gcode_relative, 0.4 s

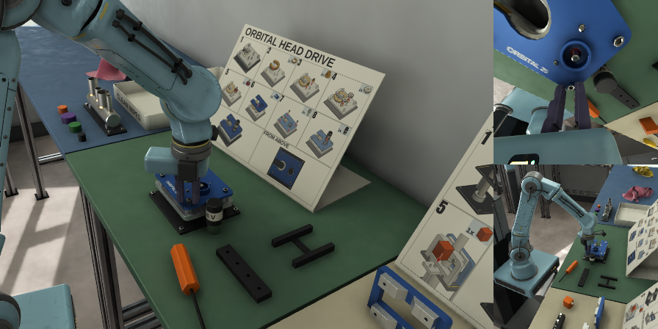R 415 172 72, 1 0 -100, 89 -46 1, 16. Base. Camera 221 -458 542, 37 77 -52, 92 -40 5

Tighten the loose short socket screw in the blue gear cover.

G91 G1 X0.2 Y5.7 Z2.8 A-0.4 B0.5 C45.2 S15.5
